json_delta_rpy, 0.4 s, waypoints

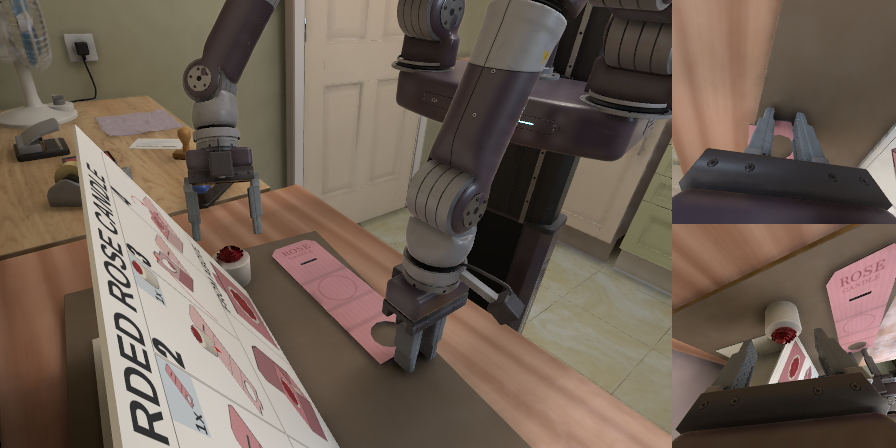R 563 -177 95, 23 44 -87, -89 46 0, 80. L 494 139 28, 0 0 -100, 99 -16 0, 28. Base. Camera 849 313 434, -64 -58 -51, -70 72 5

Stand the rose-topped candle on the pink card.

{"right": {"position": {"x": 9.9, "y": 18.5, "z": -56.8}}, "left": {"position": {"x": 0.1, "y": 0.1, "z": -0.1}, "grip": 0.27}, "base": {"forward": -0.1, "left": 0.2, "turn_left": 0.0}}
